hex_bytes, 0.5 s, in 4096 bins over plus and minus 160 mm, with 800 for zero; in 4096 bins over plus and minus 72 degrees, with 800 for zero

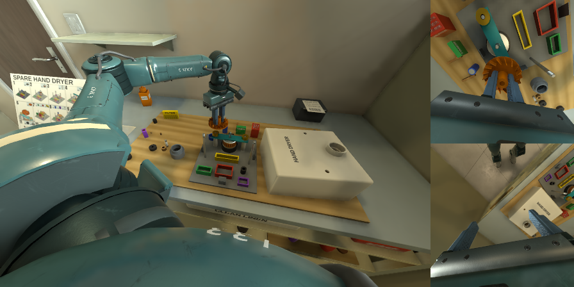R 347 50 92, 0 100 0, -74 0 67, 110. L 13 330 494, 0 100 1, -77 0 -64, 21. Base. Head 42 43. Camera 484, 0 68 73, 100 0 0

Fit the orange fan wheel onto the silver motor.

800800800800800800000A347058AC802803733E46800800800800800
